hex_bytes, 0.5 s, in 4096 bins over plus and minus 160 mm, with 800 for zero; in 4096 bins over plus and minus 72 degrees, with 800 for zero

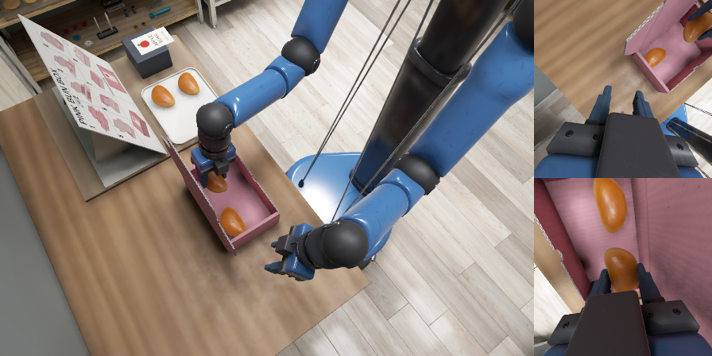R -120 860 438, -12 99 -8, -82 -14 -55, 46. L 37 779 208, -46 88 13, 28 0 96, 40. Base. Camera 1866, 2 89 45, 100 -2 0

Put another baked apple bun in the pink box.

7F27F2B777FD802800822800800800800800800940800800800
